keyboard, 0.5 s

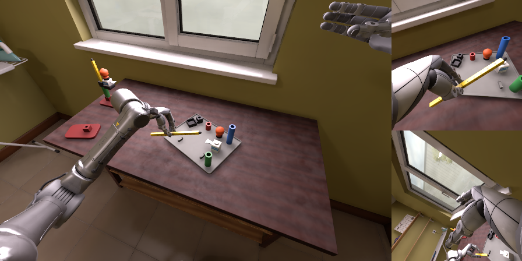R 282 82 375, -97 -8 21, 21 2 98, 104, tips 9 -10 133, 25 112 135, 7 113 135, -11 113 131. L -107 520 499, 31 93 -18, -33 -7 -94, 7, tips 16 -38 134, 26 -61 136, 7 -61 136, -11 -47 60. Base. Camera 622, 0 72 70, 100 0 0

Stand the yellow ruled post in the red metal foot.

L> a78 r13 w9 k3 q17 l11 x7 thumb -1 0 0
